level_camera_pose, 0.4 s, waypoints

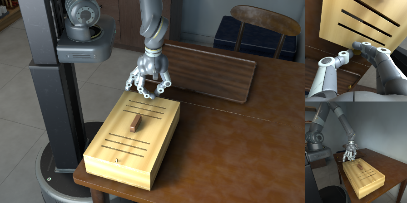R 4 818 1041, -2 100 0, -100 -2 -4, 20, tips 0 -20 174, 30 -2 168, 0 24 178, -30 96 176. Base. Camera 936, 0 64 77, 100 -1 0
R501705510498600500400498496020t500500500i500500500m500500500r500500500 B500500500

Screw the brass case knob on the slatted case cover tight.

R501705510498600500400498496042t500484501i500539510m500507499r500520488
